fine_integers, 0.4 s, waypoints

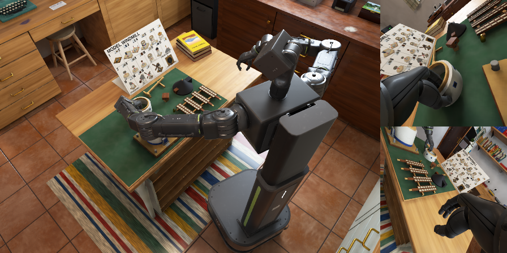R 499 -200 164, 0 0 -100, 65 76 0, 23, tips 12 21 105, 20 57 106, 5 58 106, -8 34 55, -18 33 49. L 569 430 51, 0 0 -100, -77 64 0, 12, tips 13 -27 105, 17 -52 105, 3 -51 106, -11 -52 102, -23 -60 92. Base. Camera -466 580 1226, 55 -24 -80, -45 -89 -3
49903,-19956,16352,10790,29481,35,2347,1201,2134,10487,2019,5720,10594,507,5761,10570,-841,3417,5545,-1776,3331,4949,56929,42990,5111,-13306,28436,31,1206,1311,-2665,10461,1740,-5175,10540,330,-5088,10560,-1063,-5242,10229,-2303,-6015,9168,0,0,0

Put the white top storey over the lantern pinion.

49883,-19968,16362,10785,29468,21,2335,1217,2179,10484,1971,5680,10589,505,5766,10568,-843,3416,5544,-1754,3333,4961,56930,42965,5131,-13299,28429,44,0,1208,-2763,10478,1740,-4391,10552,330,-4314,10564,-1063,-4344,10235,-2312,-6042,9147,-3,5,0
